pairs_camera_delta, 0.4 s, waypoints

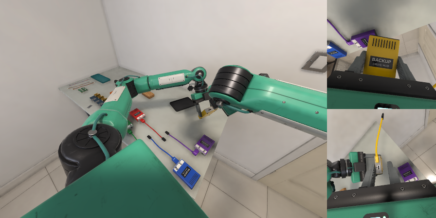R 239 -20 442, 42 16 89, 43 83 -35, 28. L 238 17 602, 31 92 24, 93 -35 14, 70. Camera 576, 0 -75 -66

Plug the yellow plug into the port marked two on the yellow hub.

R: position x=-2 y=+11 z=-53 rotation rx=-0.1 ry=+0.2 rz=+0.1 | L: position x=-14 y=-25 z=+42 rotation rx=+12.0 ry=+11.2 rz=+6.1 grip=-10
